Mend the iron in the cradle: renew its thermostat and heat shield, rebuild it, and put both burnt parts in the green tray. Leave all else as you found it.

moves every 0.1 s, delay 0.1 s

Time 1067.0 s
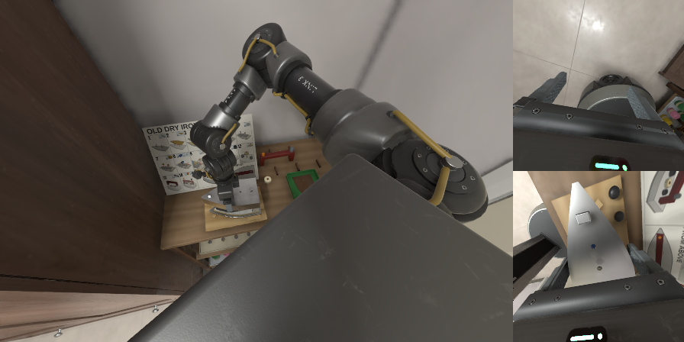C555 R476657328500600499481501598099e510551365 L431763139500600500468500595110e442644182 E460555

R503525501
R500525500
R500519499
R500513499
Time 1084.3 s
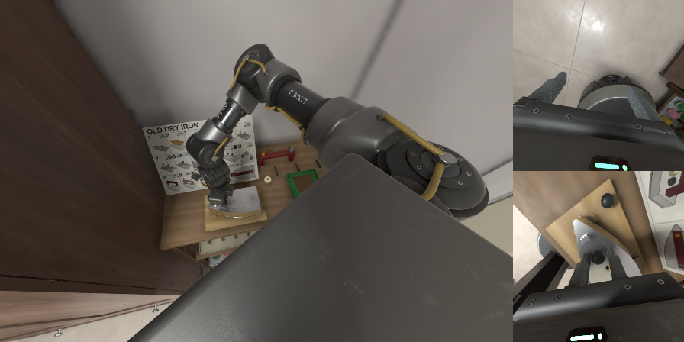C555 R469665327500600500489500599032e503557361 L431763139500600500468500595110e442644182 E460555

R500499499500436500500e502502501
R501500500500436500500
R501500500500435500500
R500500500500435501500e501501500
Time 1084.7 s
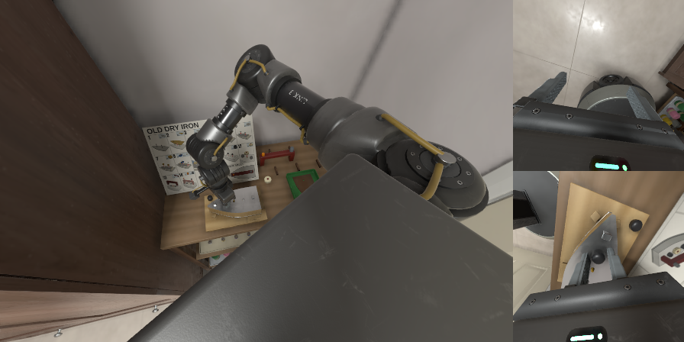C555 R469665327500600500417500555032e503557361 L431763139500600500468500595110e442644182 E460555

R500500500500436500500
R500500501500436500500
R500500500500443500485
R500500500500484500500
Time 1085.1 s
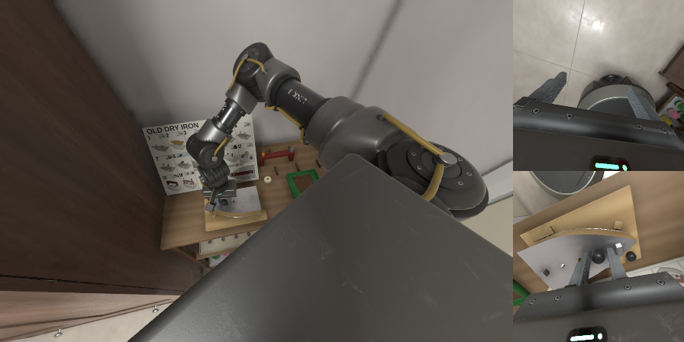C555 R469665327500600500403500475032e502556361 L431763139500600500468500595110e442644182 E460555

R500500500500529500500
R500500501500557500500
R500500500500564500500
R500500500500565500500e506510502
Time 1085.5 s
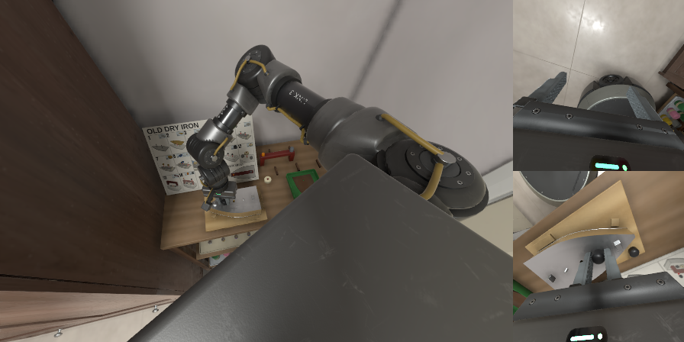C555 R469665327500600500404500530021e504559362 L431763139500600500468500595110e442644182 E460555

R500500500500565500500
R500500500500564500500
R500500500500565500500
R500500500500565500500e505509501
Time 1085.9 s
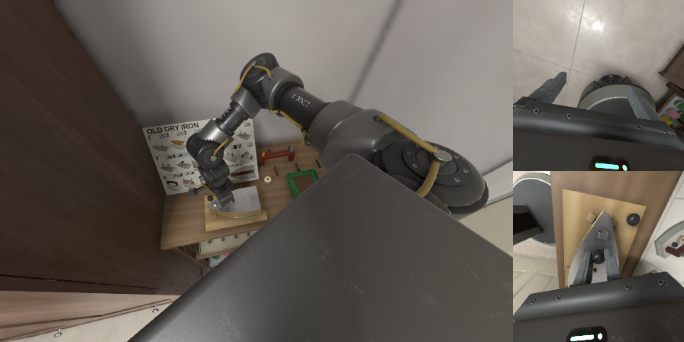C555 R469665327500600500462500592021e507563362 L432763139500600500468500595110e442644182 E460555

R500500501500565500500
R500500501500565500500
R500500501500565500500
R500500501500564500500e506509501
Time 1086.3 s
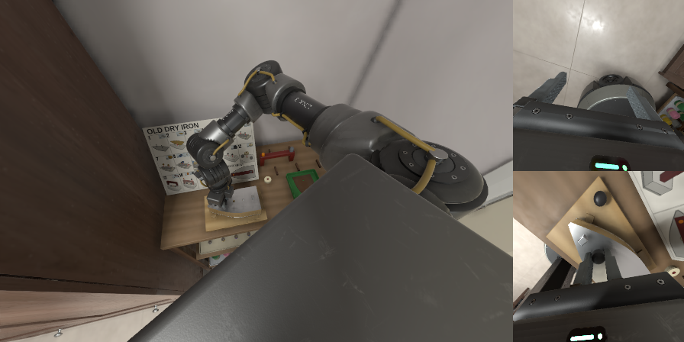C555 R469665327500600500547500588021e509568363 L432763139500600500468500595110e442644182 E460555

R500500501500564500500
R500500501500565500500
R500500501500565500500e505507501
R500500501500564500500e500498501
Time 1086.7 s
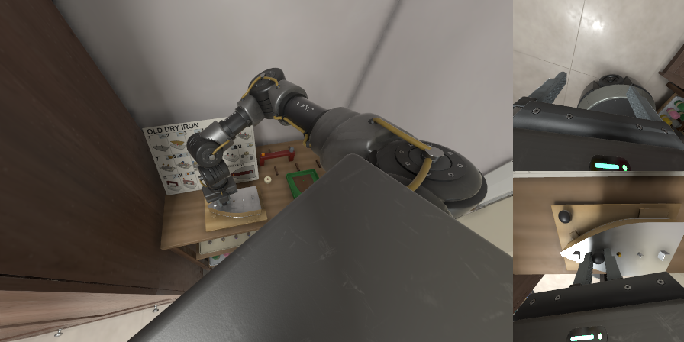C555 R469665327500600500598500520021e511571363 L431763139500600500468500595110e442644181 E460555

R500500501500564500500
R500500501500564500500e501502500
R500500501500565500500e500497501
R500500501500564500500e498496500
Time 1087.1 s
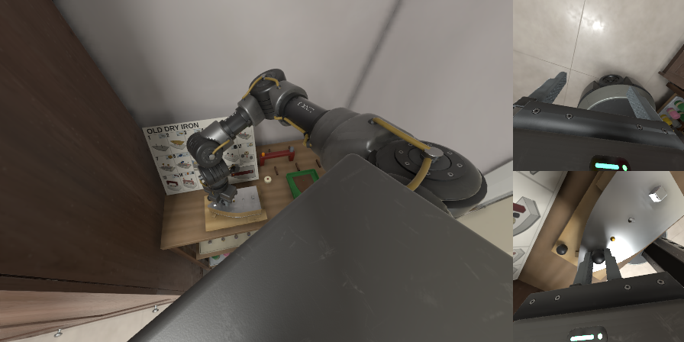C555 R469665327500600500579500438021e511571363 L431763139500600500468500595110e442644182 E460555

R500500501500565500500
R500500501500565500500e502503500
R500500501500565500500e500497501
R500500501500564500500
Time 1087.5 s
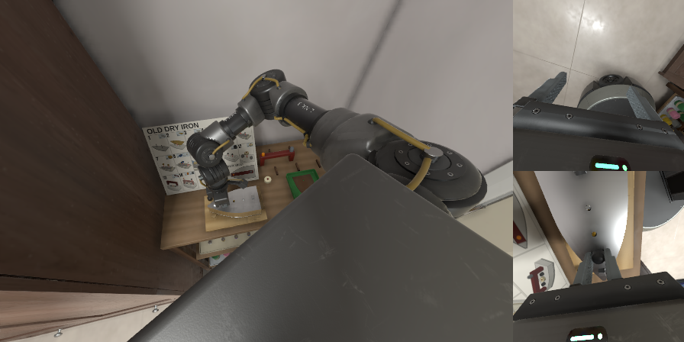C555 R469665327500600500503500400021e511571363 L431763139500600500468500595110e442644182 E460555

R500500501500560500500e502504500
R500500501500541500500
R500500501500518501500
hold
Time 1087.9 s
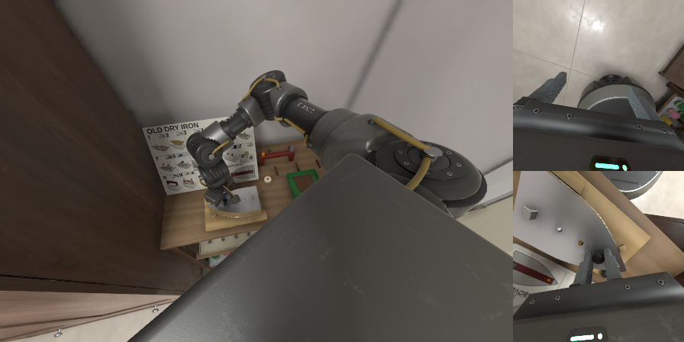C555 R469665327500600500448500415021e511572363 L431763139500600500468500595110e442644182 E460555

hold
R500500500500475500510
R500500500500451500500e496492500
R500500500500436500500
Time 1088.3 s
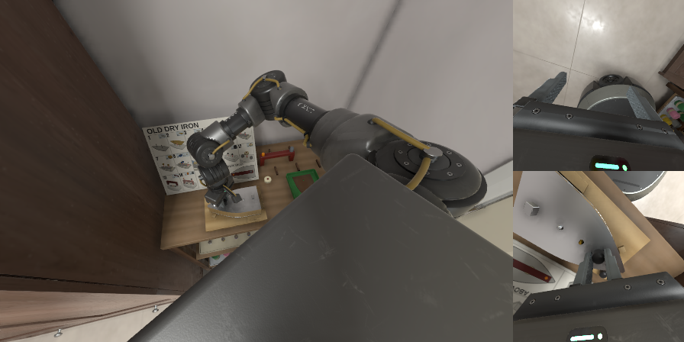C555 R469665327500600500475500403030e511571363 L431763139500600500468500595110e442644182 E460555

R500500500500435500500
R500500500500435500500e495490500
R500500500500435500500
R500500500500436500500e494487500
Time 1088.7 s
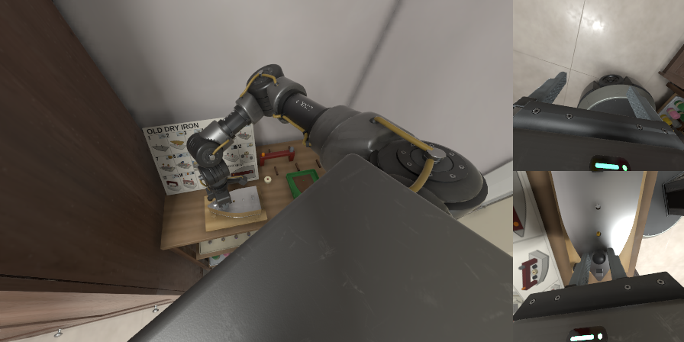C555 R469665328500600500559500419031e509567363 L431763139500600500468500595110e442644182 E460555

R501500499500436500500
R500499500500436501500
R500500500500435501500e494488499
R500500500500435500500
